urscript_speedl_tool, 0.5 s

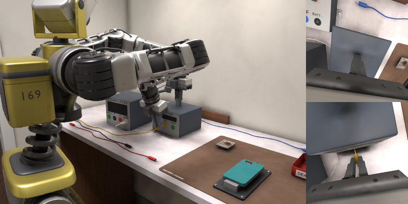R 24 382 1031, 23 94 24, 71 0 -70, 10. L 114 314 1123, 1 100 1, 72 0 -69, 0. Base. Camera 435, 0 26 96, 100 0 0

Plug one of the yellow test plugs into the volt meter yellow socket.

speedl(in_tool([0.025, 0.000, 0.009, -0.01, -0.01, 0.00]), a=5) # right
rq_move(255) # right
speedl(in_tool([0.000, 0.000, 0.000, 0.00, 0.00, 0.00]), a=5) # left
rq_move(254) # left
set_base([0.000, 0.000, 0.000])
